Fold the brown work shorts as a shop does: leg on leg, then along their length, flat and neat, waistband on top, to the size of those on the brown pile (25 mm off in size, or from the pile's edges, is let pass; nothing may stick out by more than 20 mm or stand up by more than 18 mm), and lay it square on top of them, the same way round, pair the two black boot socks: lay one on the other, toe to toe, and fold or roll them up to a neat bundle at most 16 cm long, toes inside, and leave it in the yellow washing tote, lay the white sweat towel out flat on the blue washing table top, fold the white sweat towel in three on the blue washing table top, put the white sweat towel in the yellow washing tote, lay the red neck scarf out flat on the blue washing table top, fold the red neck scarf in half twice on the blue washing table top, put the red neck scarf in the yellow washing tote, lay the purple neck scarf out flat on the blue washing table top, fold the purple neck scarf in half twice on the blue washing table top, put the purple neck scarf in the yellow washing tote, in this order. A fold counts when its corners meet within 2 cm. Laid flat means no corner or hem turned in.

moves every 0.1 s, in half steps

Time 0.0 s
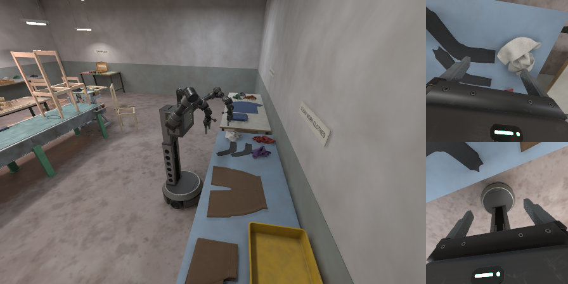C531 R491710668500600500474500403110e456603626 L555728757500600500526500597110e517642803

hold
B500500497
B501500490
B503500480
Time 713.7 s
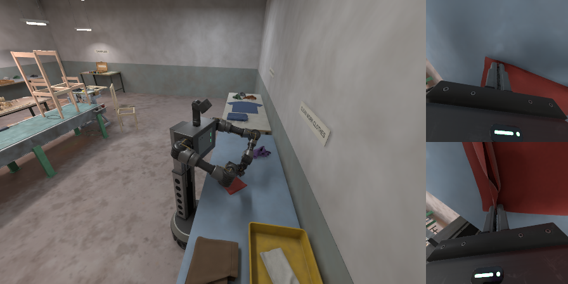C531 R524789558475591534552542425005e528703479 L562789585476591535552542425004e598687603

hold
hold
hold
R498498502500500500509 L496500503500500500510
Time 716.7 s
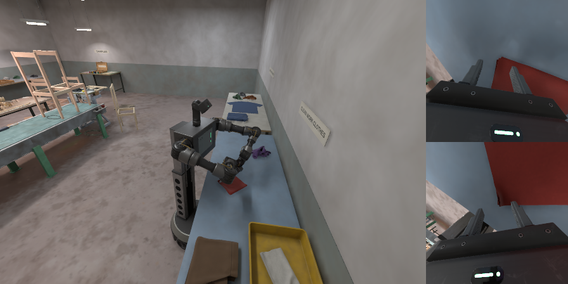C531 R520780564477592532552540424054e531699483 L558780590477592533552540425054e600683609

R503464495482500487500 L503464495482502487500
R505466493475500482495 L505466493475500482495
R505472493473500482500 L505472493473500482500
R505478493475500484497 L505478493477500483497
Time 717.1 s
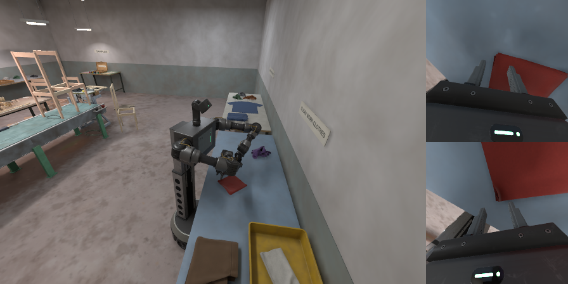C531 R521774562488598517555520419045e536689492 L559774589489598517556520419045e601676615

R505484493479500485500 L505484493480500487500
R505490493484498488500 L505490491484500490500
R503496495489500494500 L503494493491500493500
R501498496493500497500 L501498496493500495500
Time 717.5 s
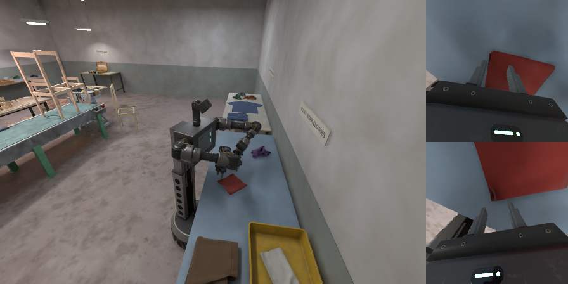C531 R522772561495600506556508418045e538684501 L559772588495600507557508418045e602675620

R500500498496500499500
L500500500
hold
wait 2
R500500498
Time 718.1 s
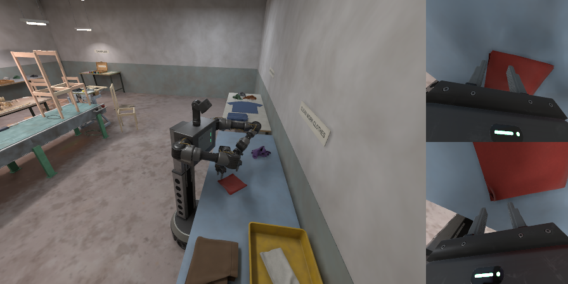C531 R522772561495600505557507418045e538683503 L560772588496600506557507418045e602675621

R501502496500500498500
R505508491
R506512487495500497500
R509516482493500495500
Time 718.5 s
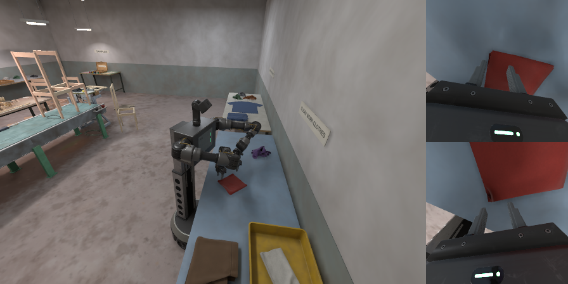C531 R522773559497600504557505418045e538684502 L560772588496600506557507418045e602675621

R509522482493500493500
R509530482491500491500
R508536485489500492500
R505538493491500493500
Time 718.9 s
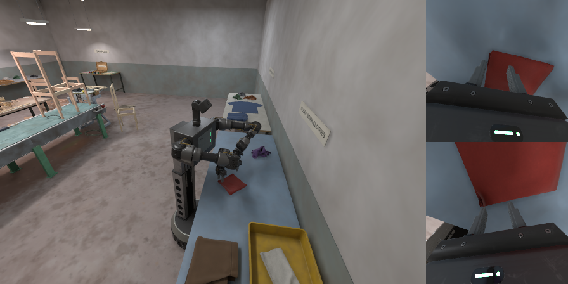C531 R524779556502600497557496418045e538687505 L560772588496600506557507418045e602675621

R498538502495498495500
R493534507
R491530509
R493524509
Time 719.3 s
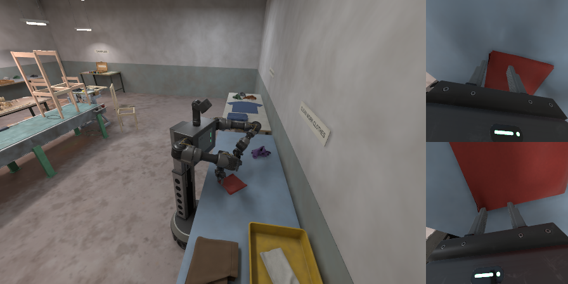C531 R524787557504600495557493418045e537692508 L560772588496600506557507418045e602675621

R495518509
R497512505
R496506503
R498502500500500500497e498510498
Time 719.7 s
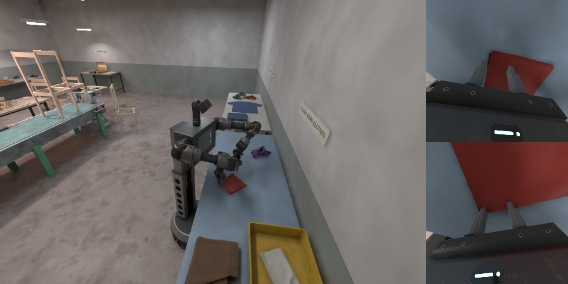C531 R523790558504600495557493418045e536695510 L560772588496600506557507418045e602675621

hold
hold
R500500500
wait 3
R500500500500502500503
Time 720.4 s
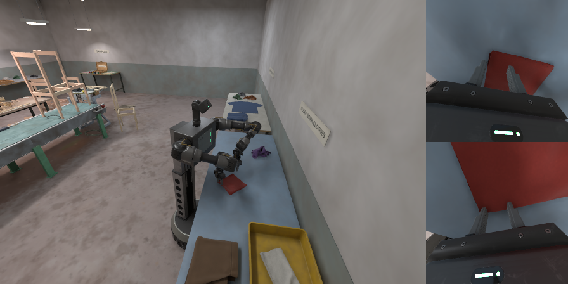C531 R523790558504600495557493418042e536696509 L560772588496600506557507418045e602675621

hold
R500502500500500500500
R500502500500498500497
R500502500
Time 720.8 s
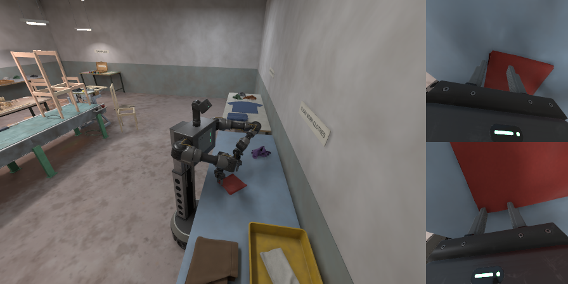C531 R523790558504600495557493418043e536696509 L560772588496600506557507418045e602675621

R500502500
hold
hold
hold
R500498500
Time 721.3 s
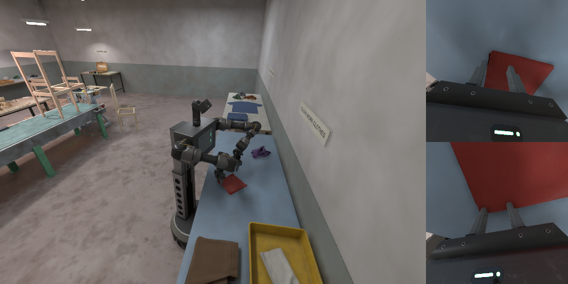C531 R523790558504600495557493418042e536696509 L560772588496600506557507418045e602675621

R500494500500502500503
R498486500
R498478500
R496470503500500502497
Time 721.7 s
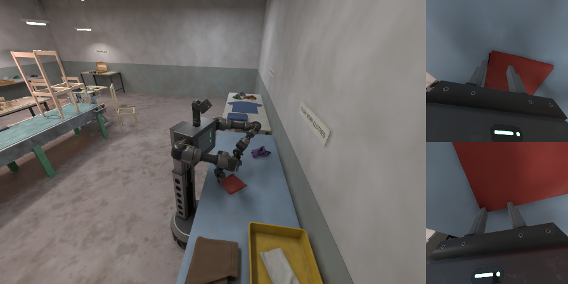C531 R523787558504600495557493418045e536695509 L560772588496600506557507418045e602675621

R495466505503500504500
R493464509505500503500
R492466513505500505503
R492470515505500505500
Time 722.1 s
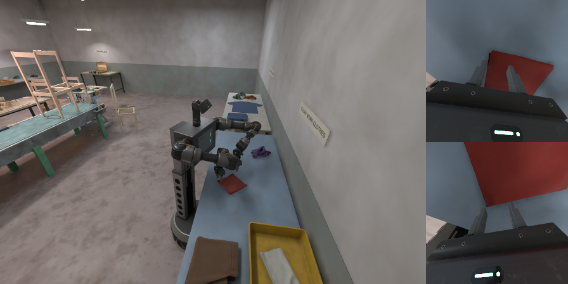C531 R521780561501600498557498418045e537690509 L560772588496600506557507418045e602675621

R494478511505500503500e504478501
R495486509
R497492505
R499496504
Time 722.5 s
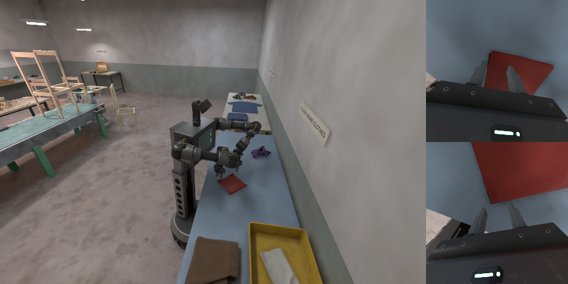C531 R520777562500600500557499418045e538687509 L560772588496600506557507418045e602675621

hold
hold
hold
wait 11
R502500498 L504500497 B498500500
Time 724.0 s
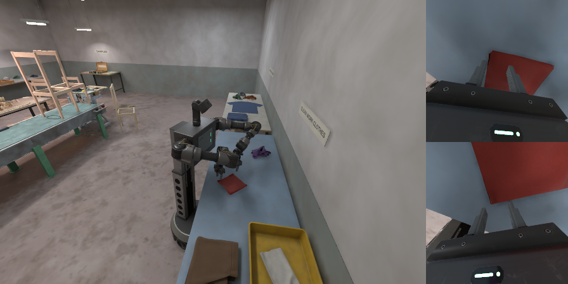C531 R520777562500600500557500418045e538687509 L560772588496600506557507418045e602675621

R505500495 L507500495 B496500500
R509498494 L509498494 B495500500
R513498494 L511498494 B493500500
R517500491 L515500492 B491500500
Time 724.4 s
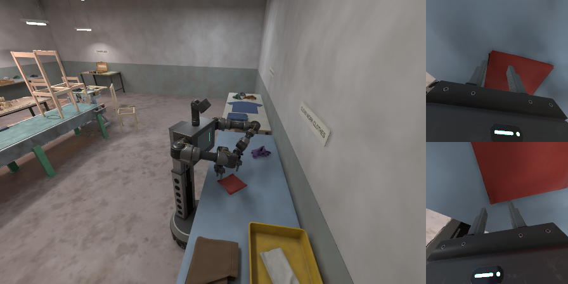C531 R521777562500600500557500418045e536687509 L560772588496600506557507418045e600675622

R518500489 L519500491 B489500500
R520500489 L520500489 B488500500
R522500488 L524500486 B487500500
R524500486 L524500486 B486500500
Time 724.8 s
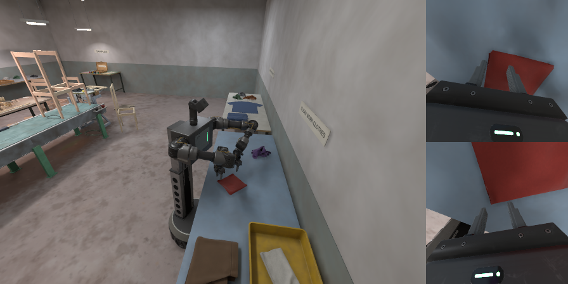C531 R520777562500600500557500418045e532686508 L560772588496600506557507418045e596674625

R528498485 L526500486 B485500500
R528498483 L528500485e499490496 B484500500
R528500485 L528498485 B484500500
R530500483 L530498483 B484500500
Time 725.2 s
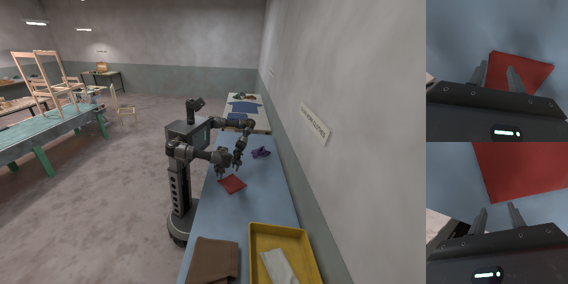C531 R520777562500600500557500418045e526685507 L559772588496600506557507418045e590672628

R530500483 L530500483 B484500500
R528500485 L530500483 B484500500
R528500485 L528500485 B484500500
R526500486 L526498486 B485500500
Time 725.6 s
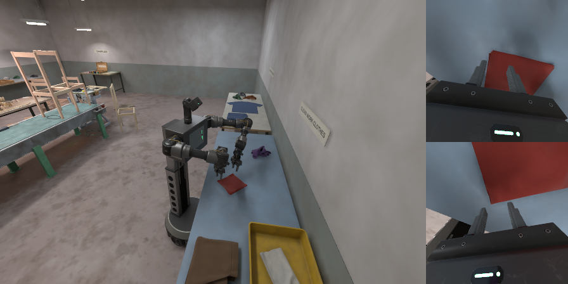C531 R520777562500600499557500418045e519684508 L559772588496600506557507418045e584672631

R526500486 L526498486 B486500500
R524500486 L524500486 B487500500
R520500489 L520500489 B488500500
R518500489 L519500491 B489500500
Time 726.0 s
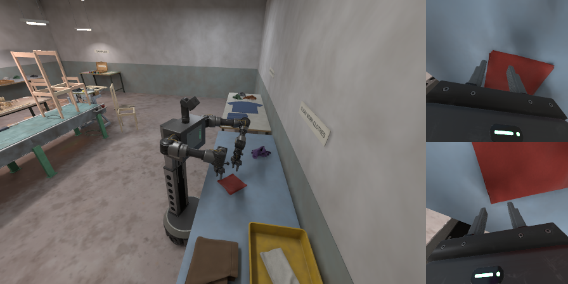C531 R520777562500600500557500418045e514683508 L559772588496600506557507418045e579671633

R515500492 L515500492 B491500500
R513500492 L513500492 B493500500
R511500494 L509500494 B494500500
R507500495 L508500497
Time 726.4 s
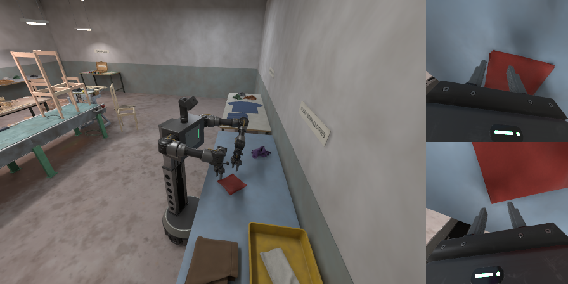C531 R520777562500600500557500418045e511683509 L559772588496600506557507418045e576671634

B498500500
R502500500
hold
hold
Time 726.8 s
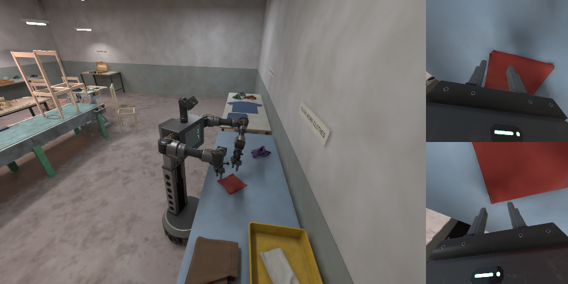C531 R520777563500600500557500418045e511683509 L559772588496600506557507418045e575671634

R500502500 L498504500
R500504500500500500503 L496508503498500498500
R500508498 L494518503
R500512498498500498504 L493526505495500497503
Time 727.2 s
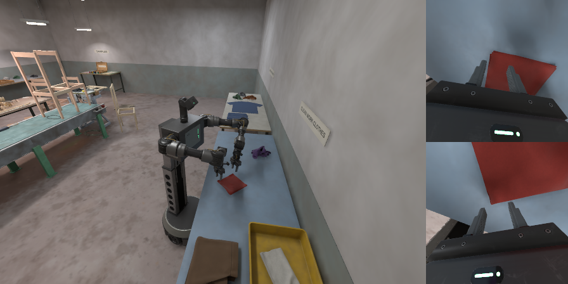C531 R520778562500600499557499418049e511683509 L558775588497600504557506418045e575672635

R500522498 L493538505493500495500
R500530500 L493546507491500493504
R500536500500500498500 L495552505493500493500
R500538500 L496552503493498495500
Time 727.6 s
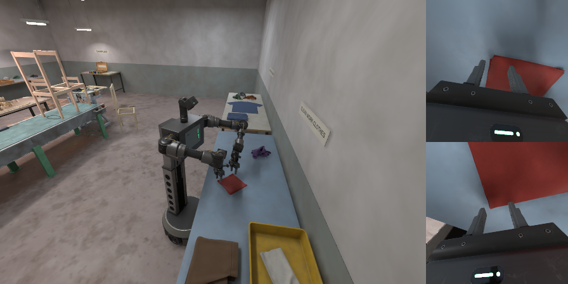C531 R520785562501600498557498418049e510687510 L557784590501600499557499418050e575680637

R500536500 L498544498
R500534500 L500534500
R500524500 L500522498
R500514500 L500512500
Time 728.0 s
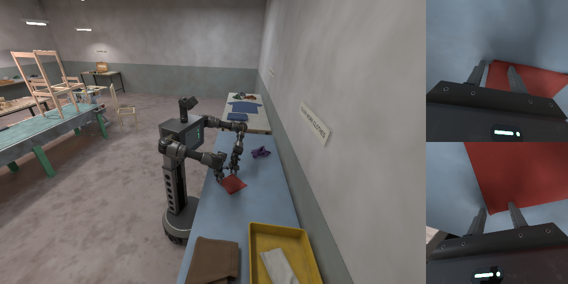C531 R520791562502600498557498418049e509692511 L557791589501600498557498418050e574686638

L500504500
R498502500
hold
hold
L500502500
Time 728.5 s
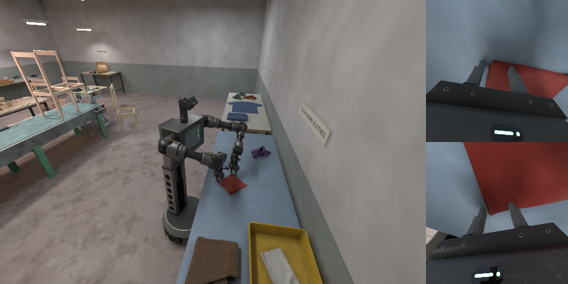C531 R520791562502600498557498418049e509693511 L557791590501600498557497418050e574686638

R500502500 L500504500
R500506500 L500506500
R500506500 L500506498
R500506500 L500506500
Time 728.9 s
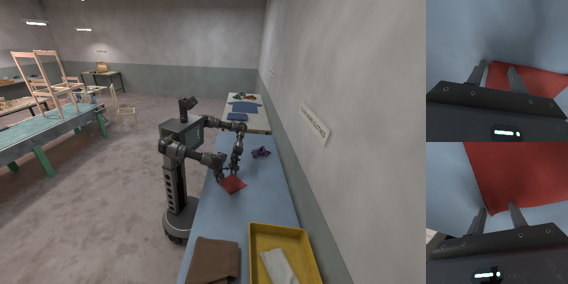C531 R520792562502600498557498418049e509693511 L557792589502600498557497418050e573687638

R500506500
hold
hold
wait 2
R500504498498498502495 L500506498500502500495
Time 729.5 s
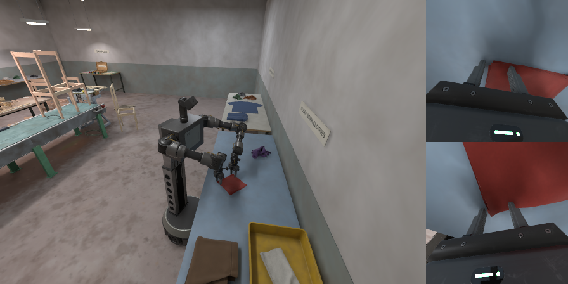C531 R520792562502600498557497418049e509694512 L557792589502600497557497418050e573687638

R501504496 L501506496
R503504495498500502490 L503506495502500502489
R505504493 L503504493502500502500
R505506493500500500494 L505504493500500500484
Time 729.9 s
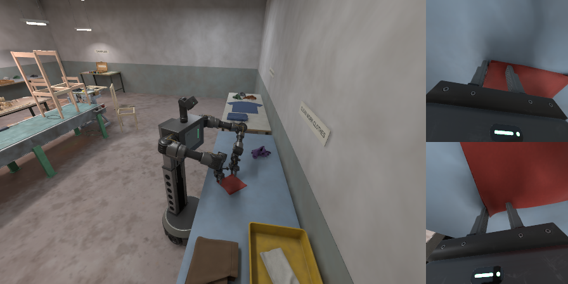C531 R521792561502600496557496418035e509693512 L558792588502600497557496418034e573687637

R505504491 L503506495
R503504493498500500494 L504506497500500500494
R505504493 L505506495500500500500
R505506493498500500494 L506506497500500500494
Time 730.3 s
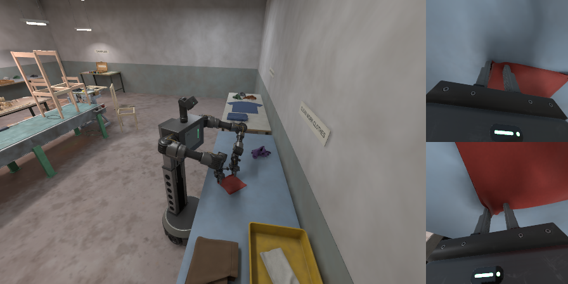C531 R522792560502600495557495418024e509693512 L558792587503600496557495418023e573687637

R505506491 L507506495498500498500
R505504493498500498494 L505506495498500498494
R505504493 L505506495498500498500
R503506495498500498500
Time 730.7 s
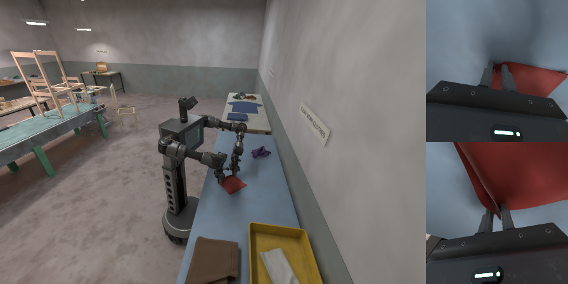C531 R522792559504600494557493418018e509693512 L559792586504600494556493418019e573687637

L504506497
R501504496
hold
R501504496498500502497
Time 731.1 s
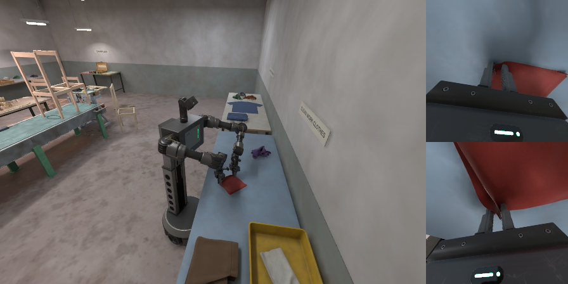C531 R522792559504600494557492418018e509693512 L559792586504600494556493418019e573687637

R502504498498500502496
R502504498500500500509
hold
hold
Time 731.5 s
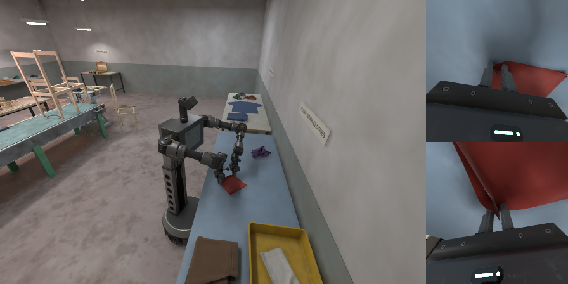C531 R523792559504600494557492419017e509693512 L559792586504600494556493418019e573687637

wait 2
R500506498500500502495 L502506500500498500493
R502504498 L504506499
R501504496500502500492 L505504495500500500491
R503506495500502500494 L507506495500500500493
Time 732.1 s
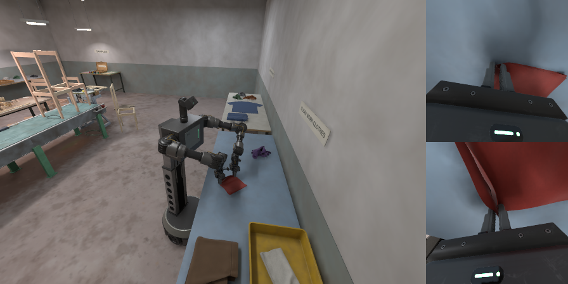C531 R523792559504600494557492418009e509693512 L559792586504600494557493418011e573687637

R503506493500500502495 L505506493500500500495
R503504493 L503506495
hold
hold
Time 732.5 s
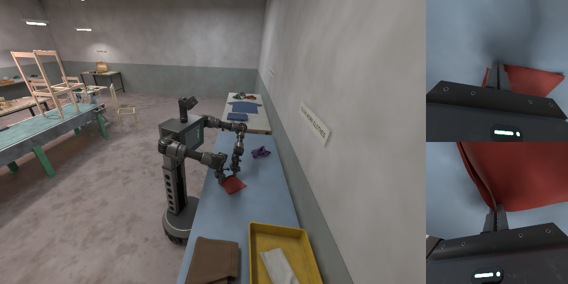C531 R523792558504600494557493418004e509692511 L560792585504600494556493418003e573687637

hold
R502506498500500500490
hold
hold
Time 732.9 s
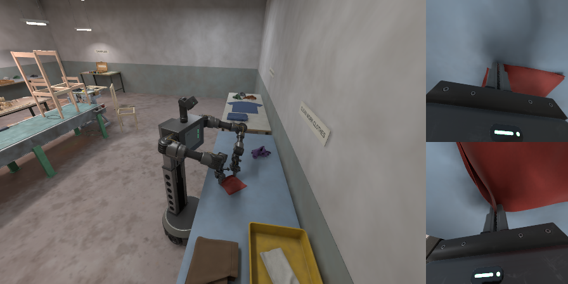C531 R523792558504600494557493418003e509692511 L560792585504600494556493418003e573687637

R503500495503502504500 L502500500504500501500
R503496495507502505511 L502496500509498505511
R500494500511502508500 L498496502513498508500
R493496507514500510531 L493496507516500510528
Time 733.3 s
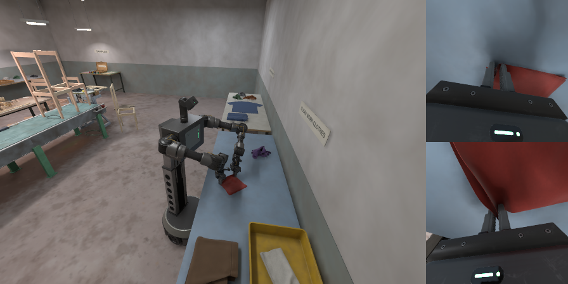C531 R523791558501600498557498418014e509692508 L560791585501600499557499418014e573686634

R488496516516500512500 L488494514516500510500
R485494521516500512524 L487494518516500510525
R487494520513500508500 L487496520512500510500
R489496518509500507512 L489496518509500507512
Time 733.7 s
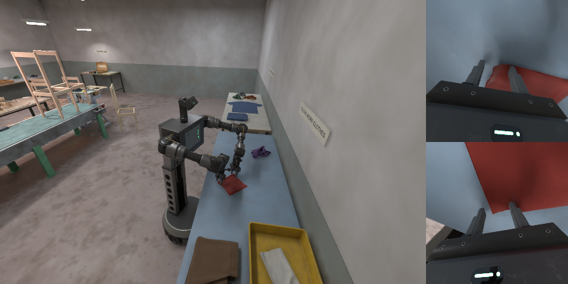C531 R521790561494599509556511418052e507694504 L558790588494599509557511418052e573685630

R490498514 L490496514
R491498509 L491498509502500502500
hold
L498500502
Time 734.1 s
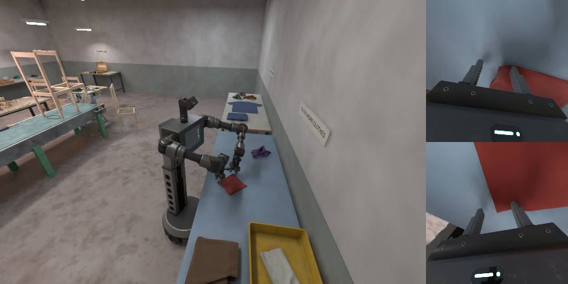C531 R519790563492599511556513419060e507694504 L556790591492599512557514419060e573685630

hold
hold
R500498500 L500496500
R500492502 L500492500
R500486500 L500486500
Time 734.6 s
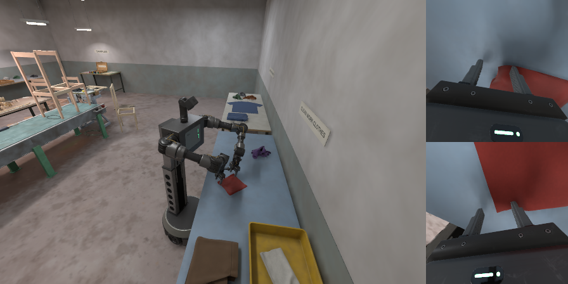C531 R519789563492599511556513418060e507694504 L556789591492599512557514419060e574685630

R500480500500500500497 L500480500500500500497
R500472498 L500472500
R502464498498500498500 L501464496498500498495
R508458489495500497500 L506458487495500497500
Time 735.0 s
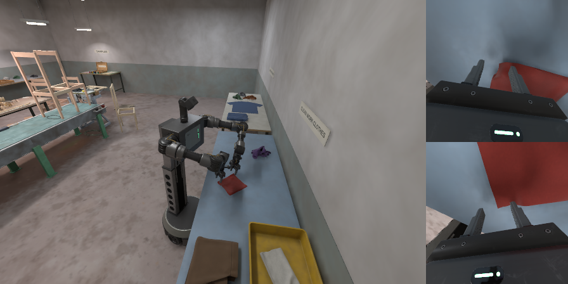C531 R520783563492599510556513418057e508690503 L556783590493599511557513419055e574681632

R513458480493500495496 L515458477493500495500
R521462468491500493500e507458493 L525462466491500493500
R528470461491500495500e504460489 L530470459491500493497
R532478456493500495500e501468484 L531478455493500495500
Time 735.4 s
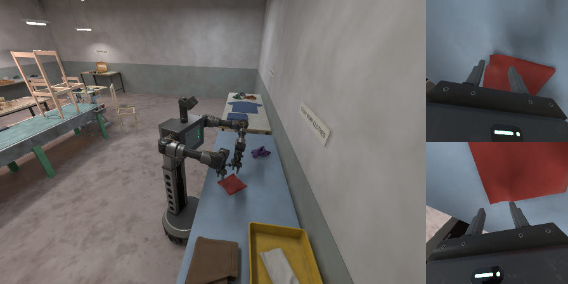C531 R524776557496600505557506418053e509682502 L561776584497600505557506418052e575676631

R529484455493500497500 L532484456495500497500
R526490459495500497500 L528490459495500497500e499488478
R523492466495500497497 L525492466495500497500e499488478
R518496475 L518496473495500497500
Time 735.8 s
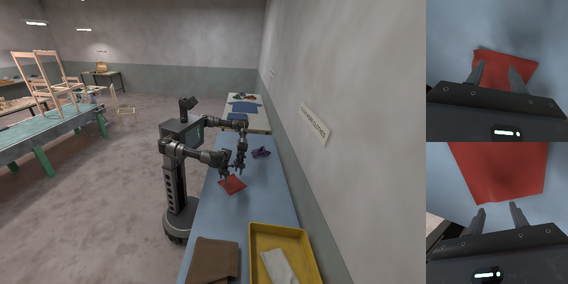C531 R529773549499600501557502418053e509678498 L567773576499600502557502418052e574673626

R513498480498500498500 L515498479
R510500486498500498500 L510500486
R507500491 L507500491
hold
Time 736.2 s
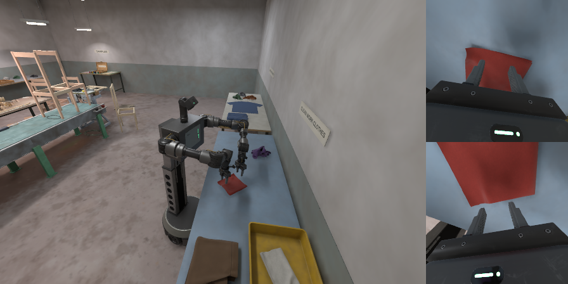C531 R532773546499600500557500418050e509678497 L569773572500600501557501418052e574673624

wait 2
L500500500
hold
R502500498 L501500496
R503500493 L503500493
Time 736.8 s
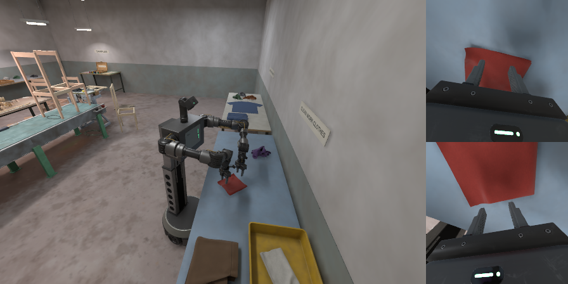C531 R532773546500600500557500418050e509678497 L569773572500600501557501418052e574673624

R508500487 L506500487
R511500480 L509500478500502500497
R516502471 L513500470
R519504465502500500500 L518502463
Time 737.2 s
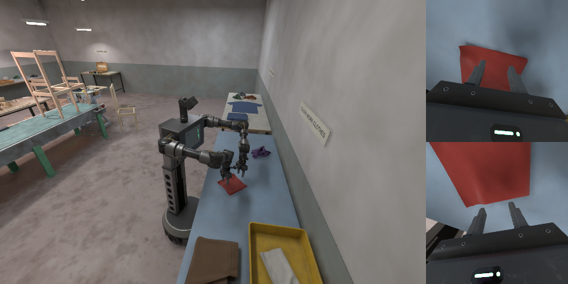C531 R534773542500600500557500418050e508677494 L571773568500600501557501418049e574674620

R523508456 L524506458
R527512453502500502500 L527512451
R529518451 L528518449502500500500
R529526453 L528526449
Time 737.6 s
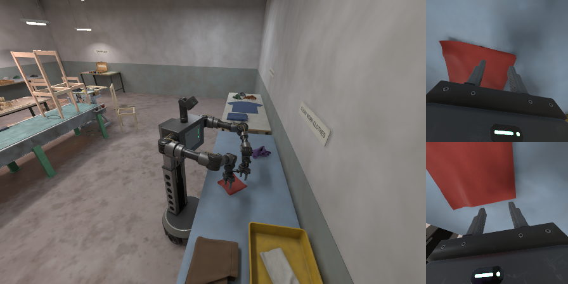C531 R539775532499600501557502418050e506678490 L577775558499600501557501418049e571676610

R523538464502500500500 L524538460
R516548475 L518546473
R510548486 L512548488
R503544495e502524514 L505544495
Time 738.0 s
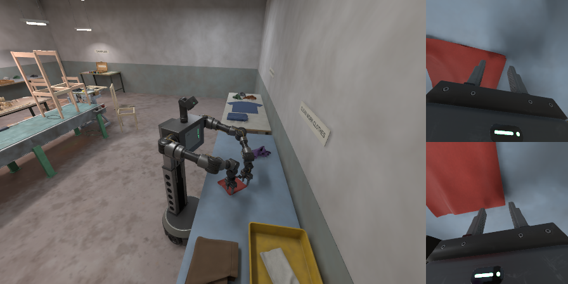C531 R543784526498600502557503418050e505684490 L580784552499600502557502418049e567683601

R500534500 L500536500
R500528502 L498528500
R500518500 L500520500
R500512500 L500512500
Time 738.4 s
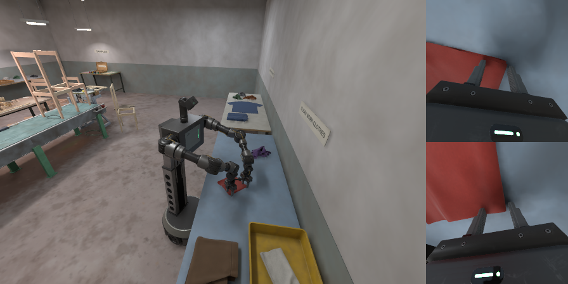C531 R543791527499600502557502418050e505688492 L581791552499600502557502418049e565687599

L500504500
hold
hold
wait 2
L500502500
